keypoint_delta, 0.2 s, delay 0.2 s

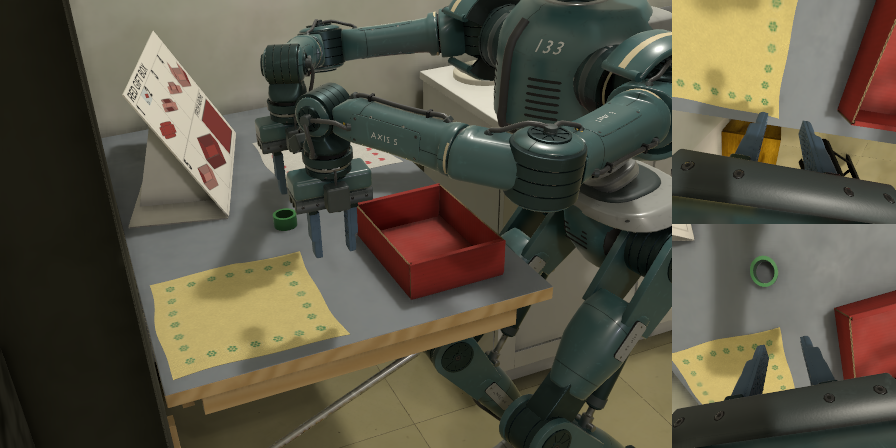R -105 581 1189, 1 100 0, 96 -1 29, 41. L -42 580 976, 0 100 1, 96 0 29, 39. Base. Camera 1488, -3 49 87, 100 7 0

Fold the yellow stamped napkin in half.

R501500500 L501500500 B548499487
